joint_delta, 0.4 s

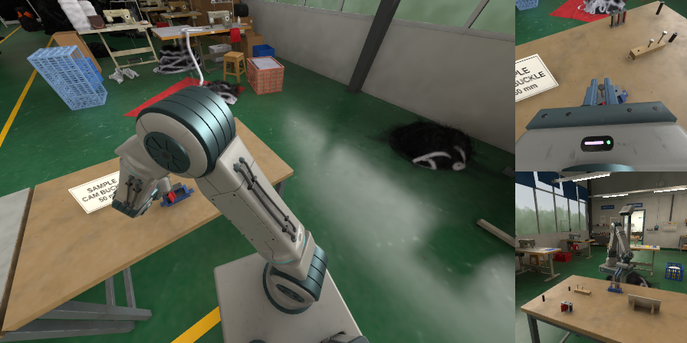R joints -43 27 12 116 -92 49 -49, 512 343 145, 82 -7 -58, -8 -100 0, 12. Torso joints 456. Base. Camera -2 125 665, 63 -21 -75, -32 -95 0

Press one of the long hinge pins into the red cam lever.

R499511498500488500514489 B500500500
